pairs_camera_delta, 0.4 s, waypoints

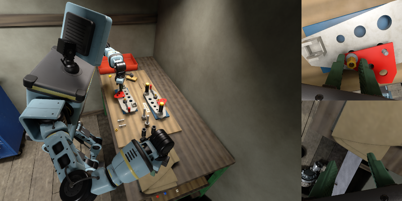R 23 305 713, -8 74 67, 45 -57 69, 52. L -242 -96 1291, -9 74 66, -10 66 -75, 25. Base. Camera 903, 9 -74 -67

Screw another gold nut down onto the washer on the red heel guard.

R: position x=+0 y=+0 z=+0 | L: position x=+0 y=+0 z=+0 rotation rx=+4.6 ry=-39.6 rz=-35.7 | base forward=+0 left=+0 turn_left=+0.0
